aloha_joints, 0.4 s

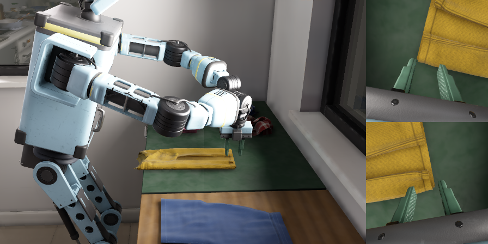R joints 85 20 -77 67 75 -82 -45, 572 -109 868, -1 14 -99, 100 -1 -1, 39. L joints 98 8 -99 60 92 -70 -38, 568 20 875, 0 -14 -99, -100 -1 0, 37. Torso joints 475. Base. Camera 333 -1433 1533, 3 92 -38, 100 -4 0
[1.703, 0.142, -1.730, 1.050, 1.608, -1.218, -0.660, 0.34, 1.485, 0.343, -1.337, 1.168, 1.308, -1.426, -0.777, 0.35, 0.475, 0.000, 0.000, 0.000]

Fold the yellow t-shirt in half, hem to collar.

[1.696, 0.116, -1.726, 0.997, 1.608, -1.218, -0.684, 0.34, 1.484, 0.338, -1.338, 1.161, 1.308, -1.424, -0.790, 0.35, 0.475, 0.000, 0.000, 0.000]
